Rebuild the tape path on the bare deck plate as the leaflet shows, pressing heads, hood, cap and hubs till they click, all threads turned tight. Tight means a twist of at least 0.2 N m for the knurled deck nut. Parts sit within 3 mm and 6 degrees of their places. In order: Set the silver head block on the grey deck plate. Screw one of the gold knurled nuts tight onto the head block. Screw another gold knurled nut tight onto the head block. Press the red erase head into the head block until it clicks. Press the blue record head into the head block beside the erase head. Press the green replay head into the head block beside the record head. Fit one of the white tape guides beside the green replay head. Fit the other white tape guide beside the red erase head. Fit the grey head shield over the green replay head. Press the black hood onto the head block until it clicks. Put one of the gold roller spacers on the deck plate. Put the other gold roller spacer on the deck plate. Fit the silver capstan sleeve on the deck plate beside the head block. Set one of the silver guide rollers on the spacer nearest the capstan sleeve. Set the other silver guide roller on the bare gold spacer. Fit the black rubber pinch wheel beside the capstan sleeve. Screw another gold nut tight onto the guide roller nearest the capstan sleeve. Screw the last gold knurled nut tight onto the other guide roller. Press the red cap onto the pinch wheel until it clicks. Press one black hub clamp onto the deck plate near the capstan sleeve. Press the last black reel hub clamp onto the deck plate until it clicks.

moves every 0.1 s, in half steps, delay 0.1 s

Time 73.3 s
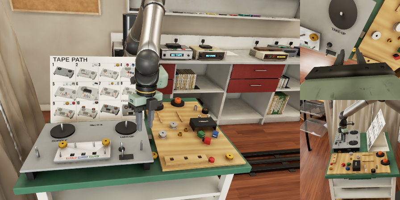C526 R504598397500600492578505563035e503498482

R603504524504476501500
R603508524504476501500
R603510524504476501500
R602514522502476501500
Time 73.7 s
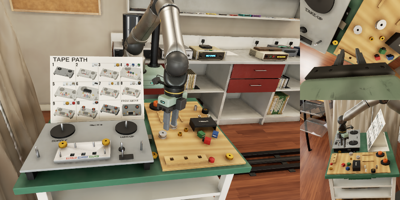C526 R524599402500600495566503575035e510499484

R602516522502476501500
R603520524504476501500
R599524523504478501500
R594530522504478501500
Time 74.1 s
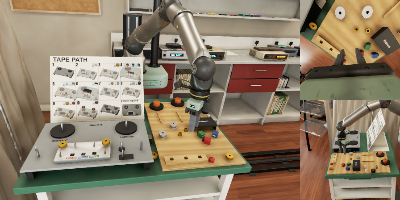C526 R547603407500600498551502586035e520504485

R583536521502480501500
R553540511502488499500
R523538506
R504524501499498498500
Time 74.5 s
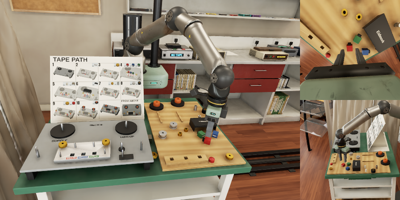C526 R562612410499600500540500591035e528513484

R502506499
R500498500500500500500
hold
hold
